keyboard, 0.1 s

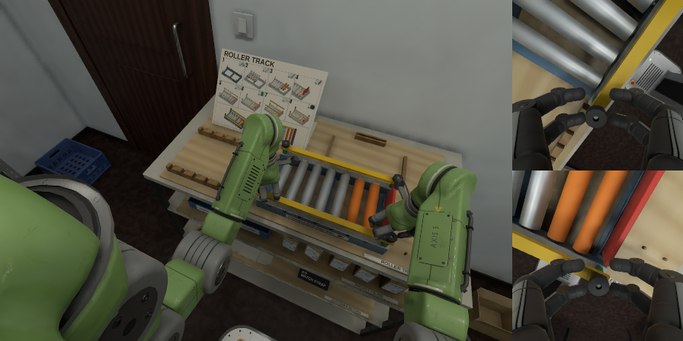R 362 649 295, -1 100 8, 100 0 8, 29, tips 19 -22 130, 18 22 131, -18 23 130, -18 -22 131. L 37 654 432, 9 100 1, 13 0 -99, 28, tips 19 21 131, 18 -23 131, -18 -23 131, -18 23 131. Base. Head 24 52. Camera 1634, 0 79 61, 100 0 0

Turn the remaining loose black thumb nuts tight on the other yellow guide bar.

R> d1 e4 x6 index 0 -2 0 middle 0 -2 0 ring 0 2 0 L> s2 e4 x6 index 0 2 0 middle 0 -2 0 ring 0 -2 0
